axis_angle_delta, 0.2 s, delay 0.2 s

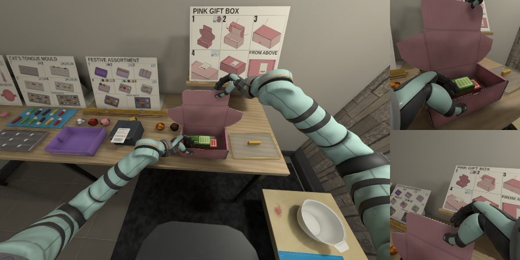R 580 -50 279, 19 67 -72, 97 0 25, 25, tips 13 21 104, 18 58 105, 3 58 105. L 449 42 80, -1 -70 -71, -100 1 0, 26, tips 13 -20 105, 18 -59 105, 3 -59 105. Base. Head 4 42. Camera 148 5 558, 65 5 -76, 6 -100 -1

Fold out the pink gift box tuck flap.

right position: 0.0 1.0 -1.4; rotation: -0.14 -0.90 -0.42 0.1; gripper: 2.5; thumb: 0.0 0.0 0.0; index: 0.0 0.0 0.0; middle: 0.0 0.0 0.0
left position: -0.1 -1.2 -1.2; gripper: 2.6; thumb: 0.0 0.0 0.0; index: 0.0 0.0 0.0; middle: 0.0 0.0 0.0
base: 0.0 0.0 0.0
